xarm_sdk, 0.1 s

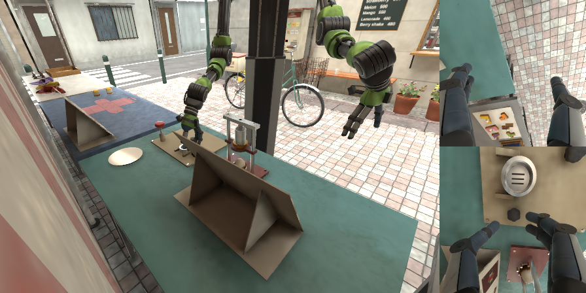R 577 -316 877, -1 0 -100, -92 40 1, 43, tips 0 -30 145, 12 30 147, -12 29 147. L 661 324 1032, 0 0 -100, -58 82 0, 126, tips 0 75 145, 12 -74 147, -12 -74 147. Base. Camera 1359 -35 1358, -84 -17 -52, -17 98 -4
right.set_servo_cartesian([576.8, -316.2, 876.5, 179.6, -0.1, -113.6])
right.set_gripper_position(287)
right.move_thumb(0.0, -30.3, 145.4)
right.move_index(11.5, 29.6, 146.8)
right.move_middle(-11.5, 29.1, 146.6)
left.set_servo_cartesian([660.6, 324.0, 1031.6, -180.0, -0.2, -144.8])
left.set_gripper_position(850)
left.move_thumb(0.0, 75.2, 145.4)
left.move_index(11.5, -74.1, 146.5)
left.move_middle(-11.5, -74.1, 146.5)
base.move(0.0, 0.0, 0.0)

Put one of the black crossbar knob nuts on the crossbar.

right.set_servo_cartesian([576.9, -316.0, 874.3, 179.8, -0.1, -113.6])
right.move_thumb(0.0, -30.4, 145.3)
right.move_index(11.5, 29.7, 146.8)
right.move_middle(-11.5, 29.1, 146.5)
left.set_servo_cartesian([660.4, 324.0, 1031.7, -180.0, -0.2, -144.8])
base.move(-0.1, 0.0, 0.0)
